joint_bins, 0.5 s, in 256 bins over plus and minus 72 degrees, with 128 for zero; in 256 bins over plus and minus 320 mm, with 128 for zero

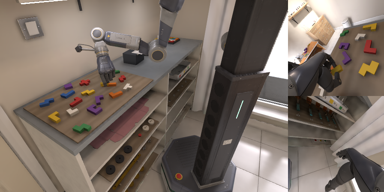R joints -24 18 143 52 25 -59 -136, 220 -331 625, -1 0 -100, 100 1 -1, 96, tips 15 -12 123, 21 106 124, 4 106 125, -13 107 122, -28 104 102. L joints 42 23 35 84 -51 -111 97, 107 554 930, -1 0 -100, 99 10 -1, 6, tips 18 -31 107, 19 -61 108, 6 -45 62, -10 -43 56, -22 -42 51. Torso joints 716. Base. Camera -620 503 1327, 81 -16 -56, -22 -98 -4

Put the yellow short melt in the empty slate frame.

128 128 128 128 128 128 128 255 128 128 128 128 128 128 128 128 128 128 128 128 128 128 128 100 122 114 133 135 124 130 0 128 128 128 128 128 128 128 128 128 128 128 128 128 128 128 128 128 128 128
